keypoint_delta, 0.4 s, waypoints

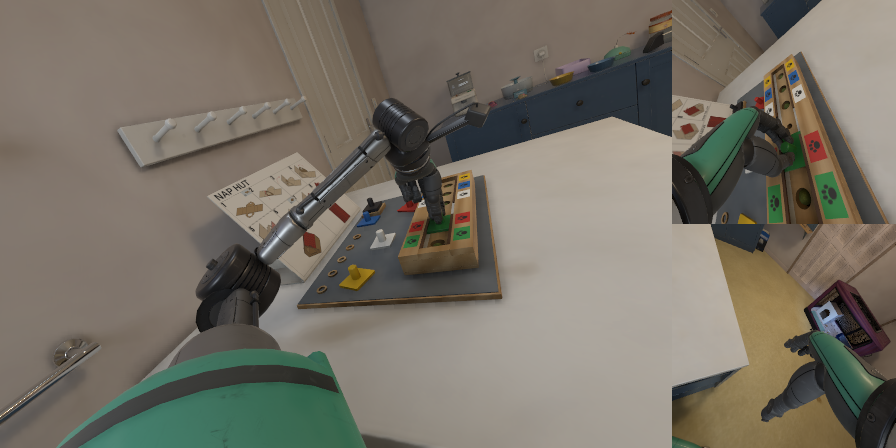R 287 33 -39, 0 100 0, 94 0 33, 96, tips 15 -12 123, 21 106 124, 4 106 125, -13 107 122, -28 104 102. L 120 222 521, -1 100 4, -24 4 -97, 9, tips 15 -33 124, 24 -58 125, 6 -57 126, -10 -42 56, -22 -42 51. Base. Head 72 11. Camera 291, -13 30 94, 92 38 0

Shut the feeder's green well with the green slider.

R499500500500499500500499501 L477500447500500507496500489t501487496i499507498m500506497r500500500l501501500 B500500500
